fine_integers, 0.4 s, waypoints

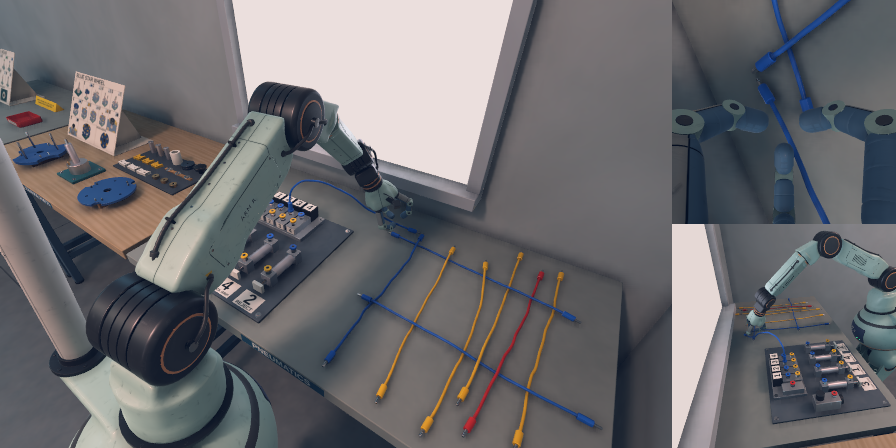R 682 -28 59, 34 -40 -85, -44 74 -51, 30, tips 0 -23 132, 20 11 133, -20 11 133. Base. Camera -120 -369 693, 65 46 -60, 57 -82 -1
68186,-2768,5918,-7875,27156,-7228,3004,0,-2321,13241,1986,1150,13276,-1979,1150,13278,0,0,0

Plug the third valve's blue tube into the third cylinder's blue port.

69815,-4316,4226,-10120,26591,-7716,3010,0,-2314,13241,1981,1137,13283,-1966,1151,13285,21,30,-2
